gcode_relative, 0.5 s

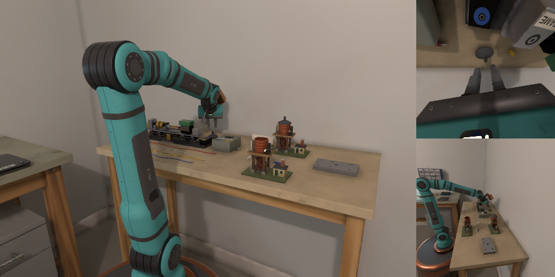R 589 252 78, 48 40 -78, -64 77 0, 23. Camera -340 -675 396, 67 69 -28, 71 -70 -3

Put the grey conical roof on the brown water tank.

G91 G1 X16.8 Y15.1 Z-33.1 A-0.1 B0.1 C5.1 S22.9
